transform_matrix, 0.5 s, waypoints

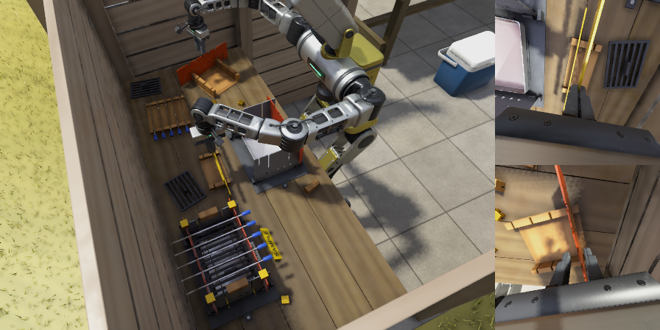R 389 -521 139, 0 0 -100, 30 -95 0, 26. L 560 47 144, 0 0 -100, 100 -8 0, 2. Base. Camera 704 763 1096, -20 -52 -83, -91 42 -4
right matrix: 0.952 0.305 0.002 0.389 0.305 -0.952 0.001 -0.521 0.003 0.000 -1.000 0.139; gripper: 0.026
left matrix: 0.075 0.997 0.002 0.560 0.997 -0.075 0.000 0.047 0.000 0.002 -1.000 0.144; gripper: 0.002
base: 0.000 0.000 0.000

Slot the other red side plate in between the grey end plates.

right matrix: 0.952 0.305 0.003 0.389 0.305 -0.952 0.000 -0.521 0.003 0.000 -1.000 0.139
left matrix: 0.054 0.999 -0.005 0.454 0.999 -0.054 0.002 0.048 0.002 -0.005 -1.000 0.207; gripper: 0.000
